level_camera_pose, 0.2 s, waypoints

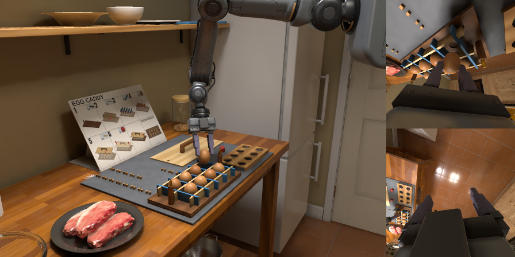R 700 116 1446, 0 100 0, 100 0 -6, 94. L 37 451 1138, 10 88 -47, 98 0 20, 40. Base. Camera 559, 0 30 95, 100 1 0
R675529612500600500600500494094 L509613534510588453598500520040 B500500500

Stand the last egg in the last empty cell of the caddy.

L509616535510588453598500520038
